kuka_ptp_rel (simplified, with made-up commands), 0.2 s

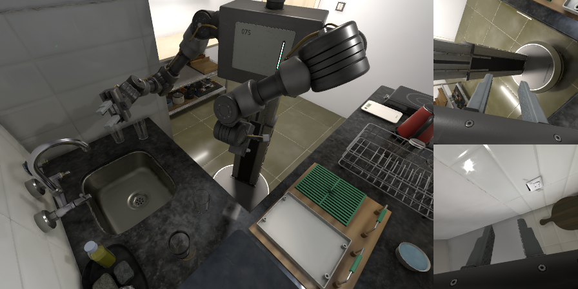R joints 12 37 0 112 -22 -2 -29, 614 -309 1260, 85 50 19, 5 28 -96, 36. L joints 107 -2 -130 99 -53 53 -86, 350 80 1113, -66 15 -74, 75 3 -66, 40. Torso joints 917. Base. Camera 876 198 1637, -63 -31 -72, -46 89 3

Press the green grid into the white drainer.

R: PTP_REL {A1 -0.17, A2 0.21, A3 0.25, A4 -0.22, A5 0.05, A6 -0.35, A7 0.40}
L: PTP_REL {A1 -5.72, A2 5.78, A3 1.85, A4 -1.93, A5 -1.51, A6 -1.88, A7 15.32}
